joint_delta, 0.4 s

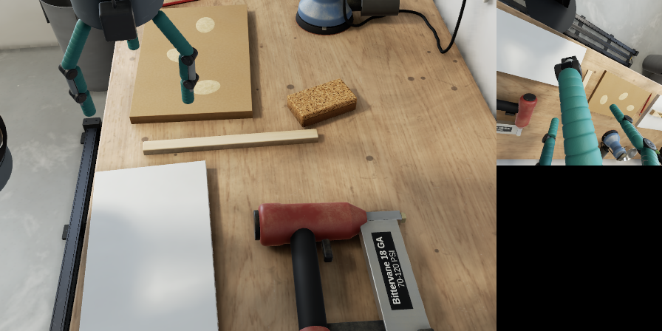R joints -9 -34 -2 132 -4 55 135, 365 221 219, -5 13 -99, -92 38 10, 128. Torso joints 868. Camera 497 -337 683, 1 66 -75, 100 -6 -4

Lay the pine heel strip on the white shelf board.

R491497511491480501494495
